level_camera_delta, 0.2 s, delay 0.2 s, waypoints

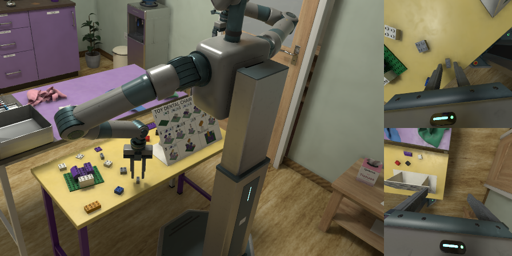R 230 668 1892, 0 100 0, 72 0 69, 128. L -155 1091 1253, 0 100 0, 100 0 10, 36. Base. Camera 1134, 5 54 84, 100 -9 0

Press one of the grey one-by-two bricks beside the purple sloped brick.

R500500500500500500500 L501516502500500500500 B500500500
